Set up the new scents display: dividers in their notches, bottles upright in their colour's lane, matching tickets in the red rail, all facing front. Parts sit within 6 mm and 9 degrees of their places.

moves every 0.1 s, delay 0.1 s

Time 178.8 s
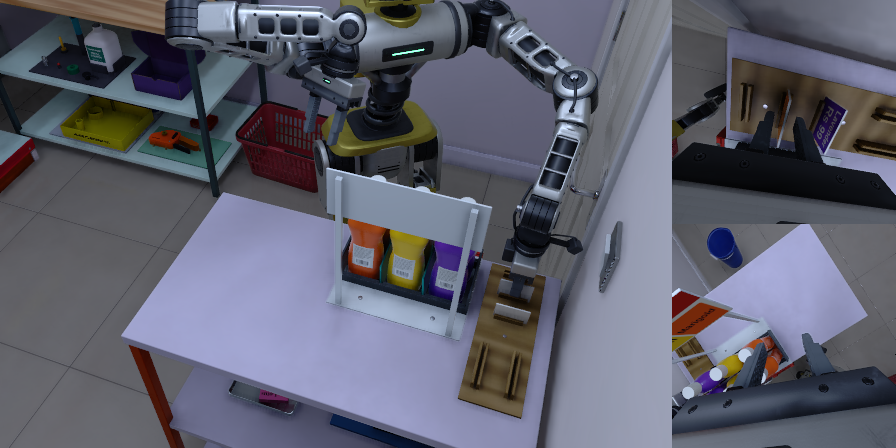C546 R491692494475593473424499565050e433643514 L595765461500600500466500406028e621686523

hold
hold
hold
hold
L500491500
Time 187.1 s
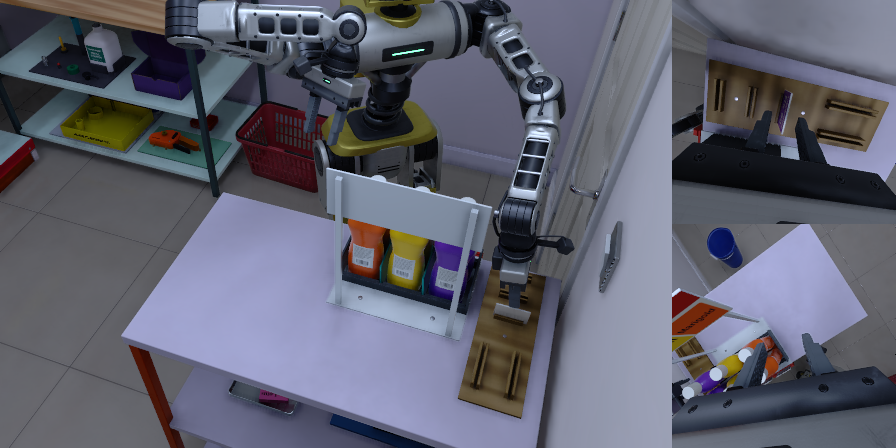C546 R491692494475593473424499565050e433642514 L591756446517598494466500406034e602686517

L500519500499501501500
L500521500
L501518500500500500500
L500512500
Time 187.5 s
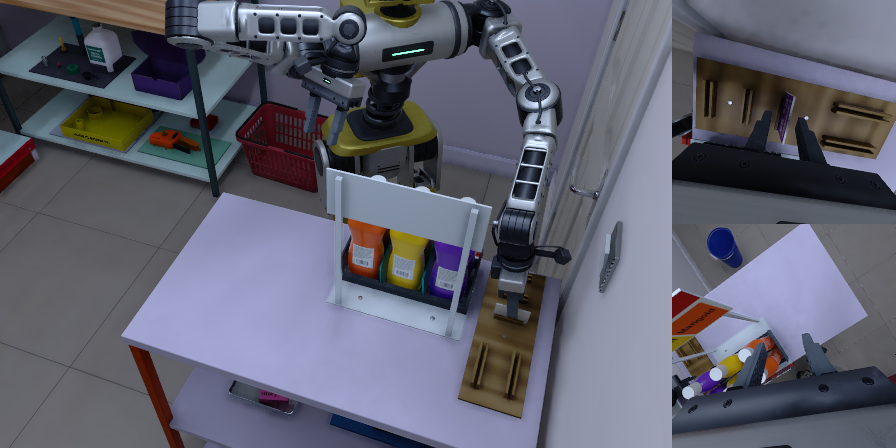C546 R491692494475593473424499565050e433642514 L591763447516599494466499406034e602689517

L501505500
L501502500
hold
L499500500500500500466
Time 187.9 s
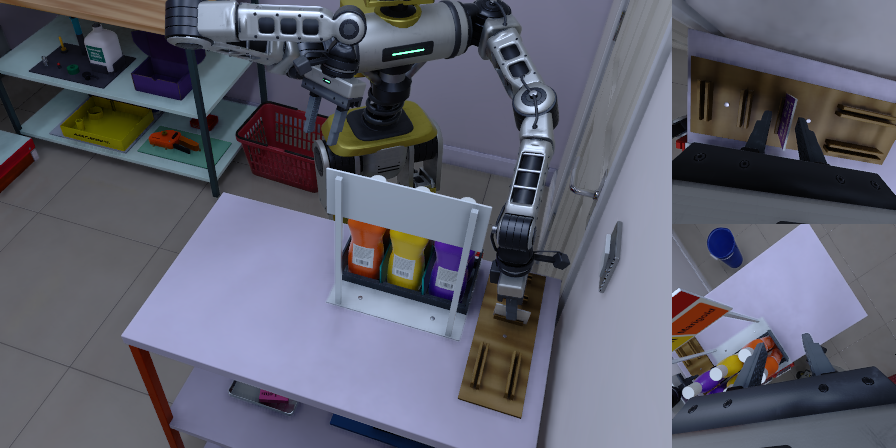C546 R491692494475593473424499565050e433642514 L591765447516598494466500406034e601691517

hold
hold
hold
hold
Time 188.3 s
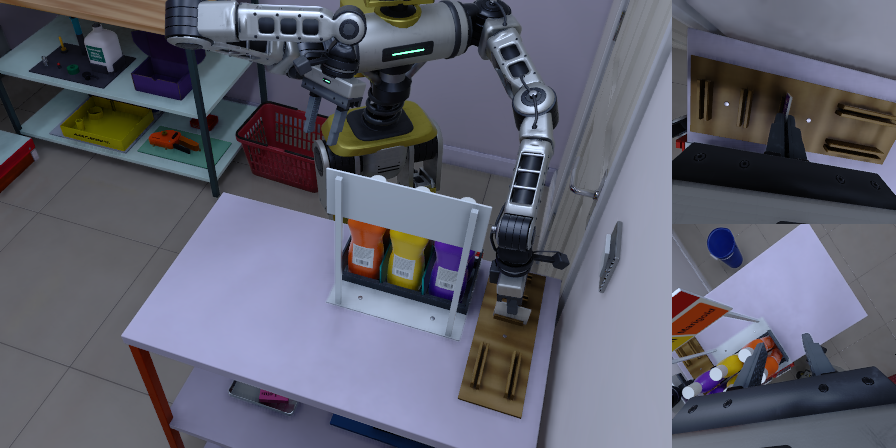C546 R491692494475593473424499565050e433642514 L591765447516598494466500406002e601691517

hold
L501492500
L501484500
L501474505500499499500
L501468512500498498500
